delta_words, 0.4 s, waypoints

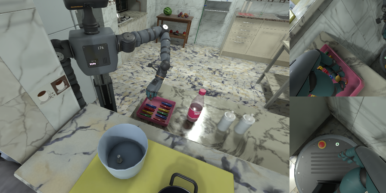R -321 1005 693, 43 66 62, 0 68 -73, 96, tips 15 -12 123, 21 106 124, 4 106 125, -13 107 122, -28 104 102. L 52 602 665, 0 100 0, 65 0 76, 7, tips 15 -34 124, 23 -55 126, 6 -57 125, -10 -40 63, -21 -39 57. Camera 1487, 1 67 74, 100 -2 0

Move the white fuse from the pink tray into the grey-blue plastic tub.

R right 0 tipaway 0 L left 5 up 69 near 23 ccw 3 close 7t500495499i500504499m500504499r499499497l500498497
